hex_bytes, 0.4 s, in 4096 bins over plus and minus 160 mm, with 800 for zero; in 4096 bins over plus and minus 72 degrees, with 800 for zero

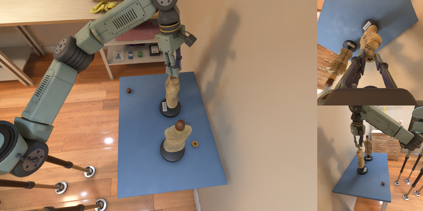R 69 433 416, 20 97 -17, 64 0 77, 26. Base. Camera 1518, 1 86 51, 100 -1 0

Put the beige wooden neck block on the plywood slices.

848807914800800800D51800800800
